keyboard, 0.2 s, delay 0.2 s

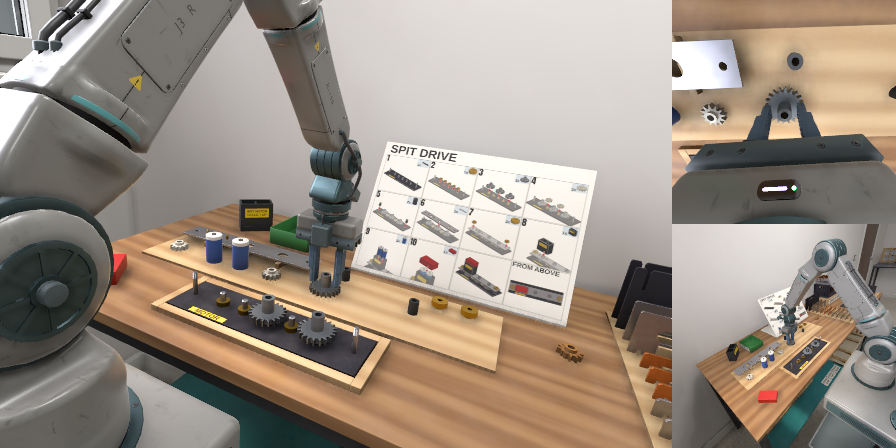R 10 335 675, 0 100 0, 93 0 -38, 36. Base. Camera 1220, 3 32 95, 100 -9 0

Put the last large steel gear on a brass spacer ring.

> x26
